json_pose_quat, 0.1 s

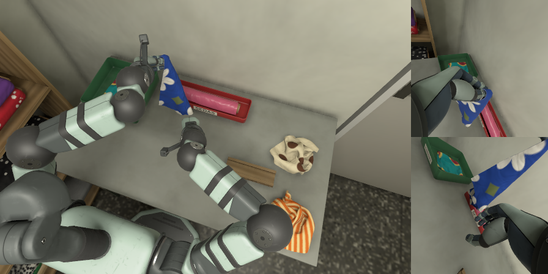R 446 -88 207, 3 2 -100, 89 45 3, 33, tips 13 16 105, 18 62 105, 3 62 105, -10 63 102. L 565 32 406, 81 -36 -46, -16 -89 41, 0, tips 10 -36 105, 17 -42 105, 3 -42 106, -11 -39 102. Base. Camera 141 -262 957, 39 15 -91, 34 -94 -1
{"right": {"position": [0.446, -0.088, 0.207], "rotation": [0.009, 0.524, 0.852, 0.015], "gripper": 0.033, "thumb": [0.013, 0.016, 0.105], "index": [0.018, 0.062, 0.105], "middle": [0.003, 0.062, 0.105], "ring": [-0.010, 0.063, 0.102]}, "left": {"position": [0.565, 0.032, 0.406], "rotation": [0.227, 0.852, 0.029, 0.470], "gripper": 0.000, "thumb": [0.010, -0.036, 0.105], "index": [0.017, -0.042, 0.105], "middle": [0.003, -0.042, 0.106], "ring": [-0.011, -0.039, 0.102]}, "base": [0.000, 0.000, 0.000]}

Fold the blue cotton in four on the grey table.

{"right": {"position": [0.447, -0.056, 0.208], "rotation": [0.053, 0.483, 0.874, -0.022], "gripper": 0.032, "thumb": [0.013, 0.017, 0.105], "middle": [0.003, 0.061, 0.105]}, "left": {"thumb": [0.015, -0.055, 0.097], "index": [0.016, -0.029, 0.100], "middle": [0.004, -0.037, 0.103]}}
